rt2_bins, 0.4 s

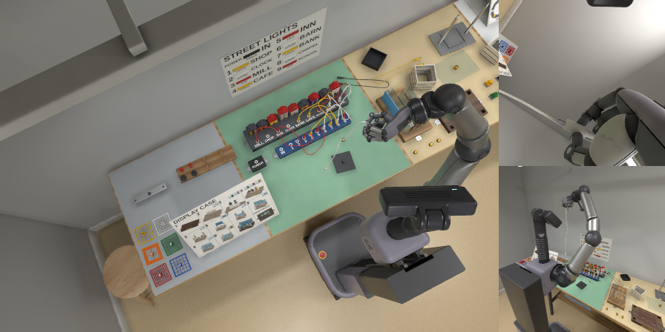R 333 33 791, 70 58 -41, -64 77 0, 2, tips 13 28 90, 16 46 91, 5 38 53, -8 36 47. Base. Camera 112 383 1687, 28 -4 -96, -44 -89 -9

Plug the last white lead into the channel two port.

0 128 127 128 128 128 128 255 128 128 128 128 128 128 128 128 128 128 128 128 128 128 128
